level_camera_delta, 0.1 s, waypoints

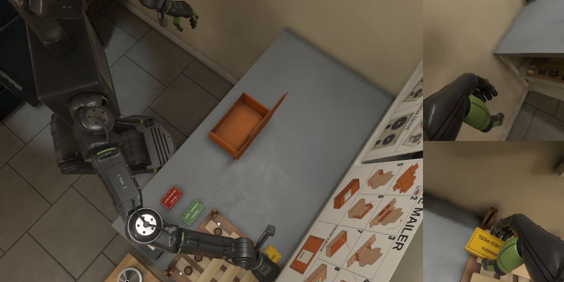R 225 1081 -74, 14 98 13, 70 0 -72, 50, tips 15 14 124, 21 79 126, 4 79 126, -13 79 122, -27 75 109. L -78 1021 857, 11 99 4, -95 11 -30, 36, tips 15 -21 124, 21 -73 126, 4 -73 125, -12 -73 122, -28 -75 110. Base. Camera 1982, 3 95 32, 100 -3 0

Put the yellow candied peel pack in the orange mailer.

R498498503500500499485t501517498i499490499m500496499r500498500l500500500 L498500502500500500501t500501500i500500500l500500500 B486524450
